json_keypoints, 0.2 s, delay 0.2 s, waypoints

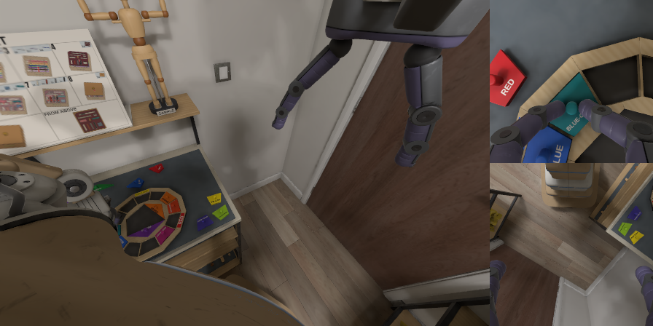R 283 24 530, 0 0 -100, 0 100 0, 126, tips 0 -74 146, 0 74 147. L 53 588 43, -9 36 -93, 97 25 0, 13, tips 0 16 146, 0 -14 147. Base. Camera 85 43 651, 61 33 -72, 48 -88 0
{"right": {"points": [283.5, 23.8, 650.1, 282.9, -49.2, 530.1, 282.9, 96.9, 530.1], "thumb": [0.0, -74.4, 146.1], "index": [0.0, 73.6, 146.7]}, "left": {"points": [64.3, 544.8, 154.3, 69.1, 592.5, 43.1, 37.5, 584.5, 43.1], "thumb": [0.0, 15.5, 145.9], "index": [0.0, -13.7, 146.7]}, "base": [0.0, 0.0, 0.000]}

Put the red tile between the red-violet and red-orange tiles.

{"right": {"points": [283.1, 24.2, 650.4, 282.7, -48.8, 530.3, 282.6, 97.3, 530.4]}, "left": {"points": [31.2, 561.6, 192.2, 43.9, 604.2, 77.7, -3.8, 583.1, 76.5], "thumb": [0.0, 23.8, 146.0], "index": [0.0, -24.3, 146.9]}}
